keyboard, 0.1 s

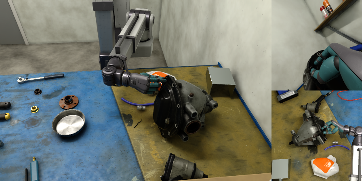R 114 570 674, 95 18 26, 31 -34 -89, 1, tips 15 34 121, 16 63 122, 6 38 87, -8 32 79, -18 33 70. Camera 1703, 0 69 73, 100 0 0

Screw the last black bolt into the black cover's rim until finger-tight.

> x1 thumb -4 2 0 index 5 -2 0
